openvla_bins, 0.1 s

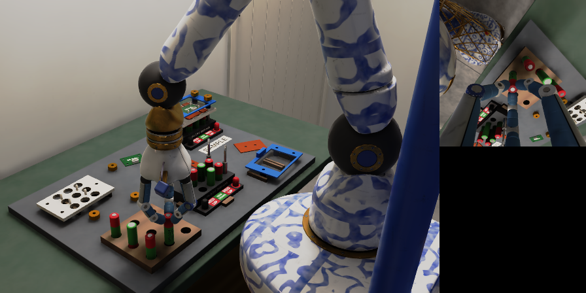R -94 123 870, -2 88 48, -88 -24 40, 11, tips 0 -14 145, 12 7 146, -11 6 145. Base. Camera 630, 2 -88 -48

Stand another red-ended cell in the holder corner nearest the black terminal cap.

133 117 135 128 126 127 14 128 128 127 128 128 128 128 128 127 128 128 128
